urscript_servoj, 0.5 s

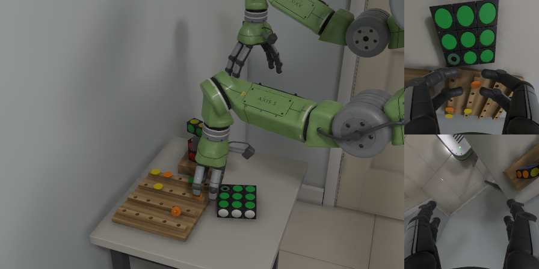R joints 9 -26 85 55 118 151 59, 460 -260 967, 0 0 -100, 65 76 0, 126, tips 18 -74 147, 18 74 147, -18 74 147, -18 -74 147. L joints -16 -29 76 44 28 -105 -33, 466 108 823, 11 5 -99, -13 99 4, 37, tips 18 23 131, 18 -30 136, -18 -22 130, -18 23 130. Torso joints 749. Base. Camera 156 949 1518, 31 -80 -52, -94 -35 -2
servoj([0.1630, -0.4490, 1.4782, 0.9597, 2.0542, 2.6282, 1.0334]) # right
rq_move(0) # right
set_thumb([0.018, -0.074, 0.147]) # right
set_index([0.018, 0.074, 0.147]) # right
set_middle([-0.018, 0.074, 0.147]) # right
set_ring([-0.018, -0.074, 0.147]) # right
servoj([-0.2814, -0.5036, 1.3290, 0.7730, 0.4905, -1.8244, -0.5825]) # left
rq_move(180) # left
set_thumb([0.018, 0.023, 0.131]) # left
set_index([0.018, -0.030, 0.136]) # left
set_middle([-0.018, -0.022, 0.130]) # left
set_ring([-0.018, 0.023, 0.130]) # left
set_torso([0.749])
set_base([0.000, 0.000, 0.0000])

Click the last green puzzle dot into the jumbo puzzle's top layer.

servoj([0.1633, -0.4541, 1.4799, 0.9639, 2.0545, 2.6282, 1.0333]) # right
servoj([-0.2741, -0.1384, 1.0850, 0.6427, 0.5855, -1.7554, -1.3698]) # left
rq_move(192) # left
set_index([0.018, -0.024, 0.130]) # left
set_middle([-0.018, -0.023, 0.130]) # left
set_ring([-0.018, 0.022, 0.130]) # left
